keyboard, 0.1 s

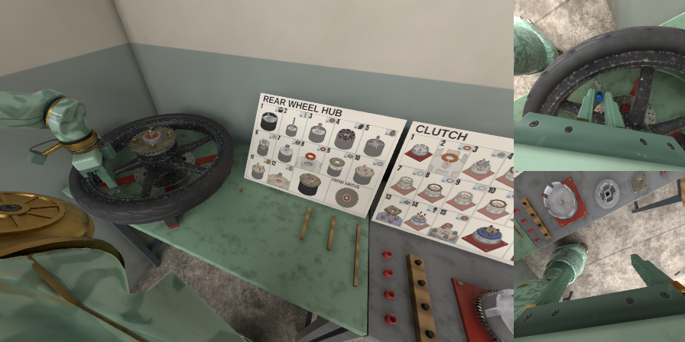R 522 189 -167, 0 100 1, 82 1 -57, 110. L -413 407 371, 0 100 0, -47 0 88, 18. Base. Head 35 45. Camera 530, 0 71 71, 100 0 0

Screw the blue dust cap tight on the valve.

L> q10
